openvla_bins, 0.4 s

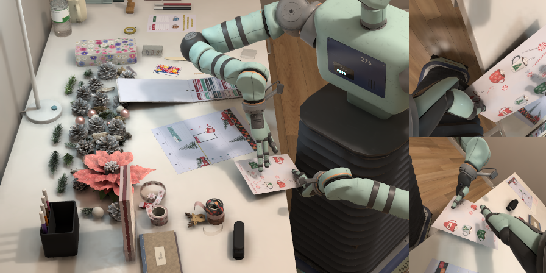R 152 23 1893, 2 53 85, 9 84 -53, 22, tips 48 87 62, 22 117 86, 4 127 87. L 250 104 1903, -44 -55 71, -2 -79 -62, 0, tips 12 -35 103, 18 -40 105, 5 -43 105. Camera 1300, 0 -77 -64

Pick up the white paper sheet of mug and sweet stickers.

120 100 127 107 136 115 72 127 127 129 128 130 126 128 128 128 125 102 114 116 134 118 0 129 127 129 127 128 129 128 128 128
